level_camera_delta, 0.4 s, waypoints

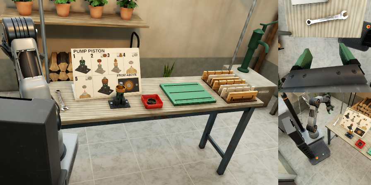R -483 621 1050, 35 92 18, 47 0 -89, 80. Base. Camera 778, 7 52 85, 99 -12 0

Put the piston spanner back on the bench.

R456477490509449490500 B500500500
